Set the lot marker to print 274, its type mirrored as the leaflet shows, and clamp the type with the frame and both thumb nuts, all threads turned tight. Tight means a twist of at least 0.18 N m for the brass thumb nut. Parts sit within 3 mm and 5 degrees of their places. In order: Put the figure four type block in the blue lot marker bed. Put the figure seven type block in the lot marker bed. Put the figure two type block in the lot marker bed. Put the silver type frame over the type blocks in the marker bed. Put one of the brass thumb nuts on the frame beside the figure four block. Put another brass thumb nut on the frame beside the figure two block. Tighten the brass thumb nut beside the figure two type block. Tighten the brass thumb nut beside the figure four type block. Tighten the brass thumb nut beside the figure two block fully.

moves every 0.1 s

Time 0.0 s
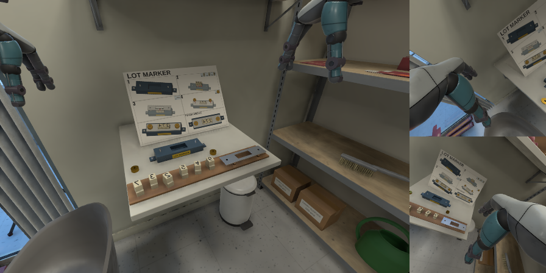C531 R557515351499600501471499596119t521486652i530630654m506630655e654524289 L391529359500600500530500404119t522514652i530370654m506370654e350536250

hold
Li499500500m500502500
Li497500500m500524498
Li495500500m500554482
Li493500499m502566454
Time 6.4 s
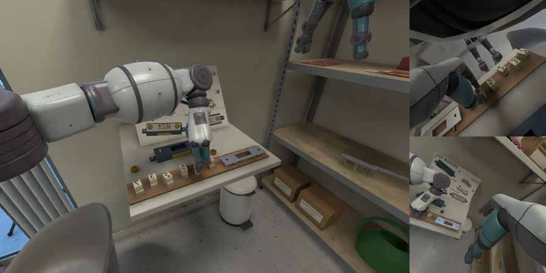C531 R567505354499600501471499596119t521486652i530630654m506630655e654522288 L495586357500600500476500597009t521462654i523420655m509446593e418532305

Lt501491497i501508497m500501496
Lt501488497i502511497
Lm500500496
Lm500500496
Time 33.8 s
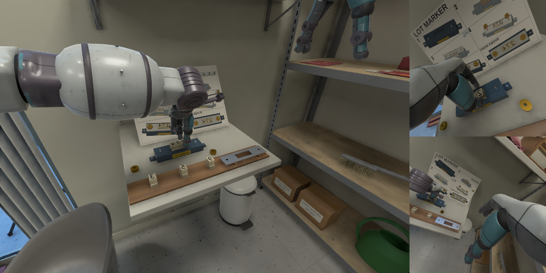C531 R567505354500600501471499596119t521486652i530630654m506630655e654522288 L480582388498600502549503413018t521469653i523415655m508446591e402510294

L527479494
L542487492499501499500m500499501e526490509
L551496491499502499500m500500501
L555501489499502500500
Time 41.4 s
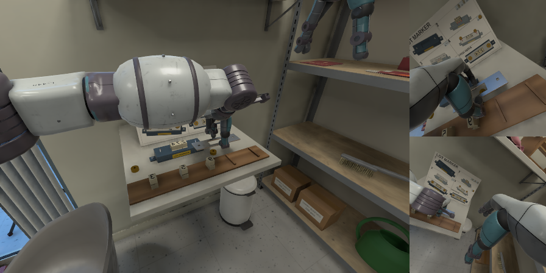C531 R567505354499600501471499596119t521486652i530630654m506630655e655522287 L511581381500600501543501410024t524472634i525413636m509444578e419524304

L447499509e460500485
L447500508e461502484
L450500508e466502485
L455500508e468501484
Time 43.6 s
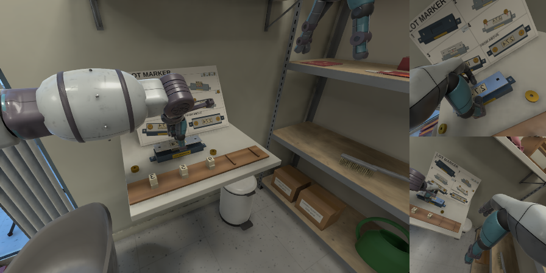C531 R567505354500600501471499596119t521486652i530630654m506630655e654522287 L475587386502600503542501409024t524472634i525413636m509444578e391529292

L500506500
L500506500
L500506500
L500506499
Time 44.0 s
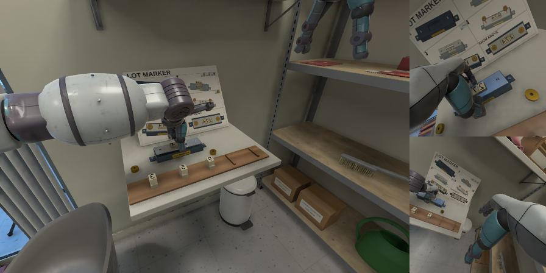C531 R567505354499600501471499596119t521486652i530630654m506630655e654522287 L475589386502600503542501409024t524472634i525413636m509444578e391531292

L500504500
hold
L500500500
hold
hold
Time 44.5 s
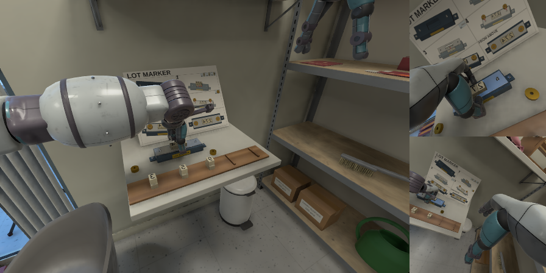C531 R567505354499600501471499596119t521486652i530630654m506630655e654522287 L475590386502600503542501409024t524472634i525413636m509444578e391532292

hold
Lt499495499
hold
Lt499496499i501506498
Lt500499499i501502499
Lt500501500i500499500
hold
Lt500502500i499498500
Lt500503500i499496500m500501504
Lt500503500i499496500m500501507
Lm500500507
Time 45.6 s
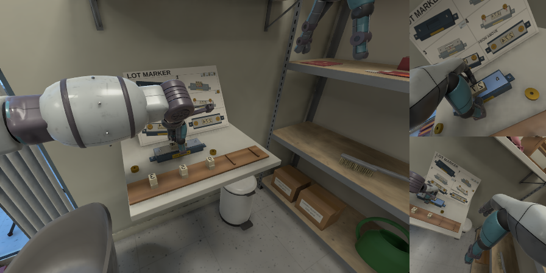C531 R567505354499600501471499596119t521486652i530630654m506630655e654522287 L475590386502600503542501409028t524476634i524409636m509445582e391532292

L500498500i500499499m500500508
L500490500m500500507
L498482499500499500500m500501506
L490478492500494500500
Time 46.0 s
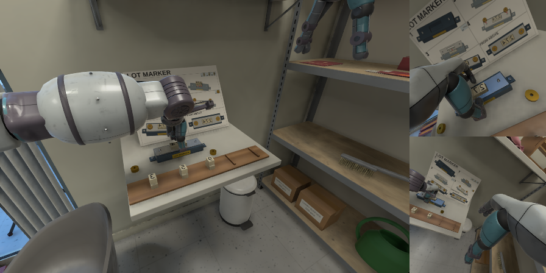C531 R567505354500600501471499596119t521486652i530630654m506630655e654522287 L475588386502600503542501409030t524476634i524408635m509445590e391530292

L480481485499488500500
L473487480499483500500e489488491
L469495477499481501500
L468499476498480501500
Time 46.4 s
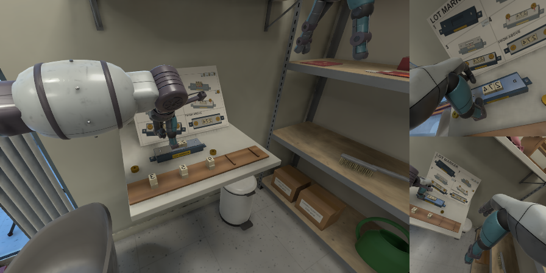C531 R567505354499600501471499596119t521486652i530630654m506630655e654522287 L467581380502600503557501418029t524476634i524408635m509446592e386526289

L468501476498480501500
L468501476498480501500e487499490
L468501476498480501500e488496490
L468501476498480501500e490484489
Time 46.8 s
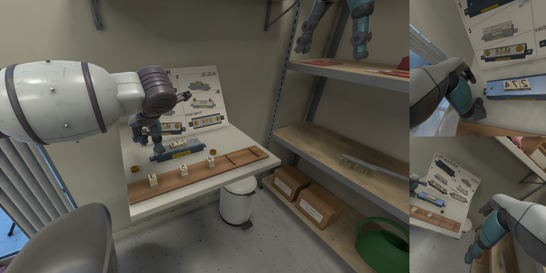C531 R567505354499600501471499596119t521486652i530630654m506630655e654522287 L452581369501600502580500439029t524476634i524408635m509446592e380526284

Re500500500 L469502477498480502500e492473488
L474508480498483502500e494472490
L480515485498488501500e498480493
L488517492499493501500e501486497
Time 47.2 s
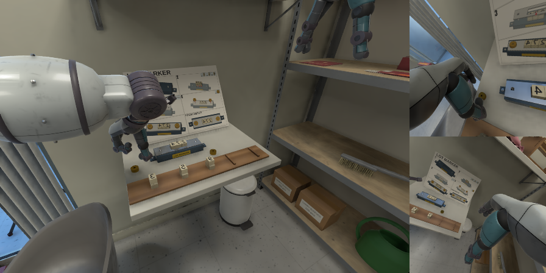C531 R567504353499600501471499596119t521486652i530630654m506630655e654522288 L443583362500600501591500458029t524476634i524408635m509446592e377517280

L494515497e503491500
L499509499499499500500
hold
L500501500
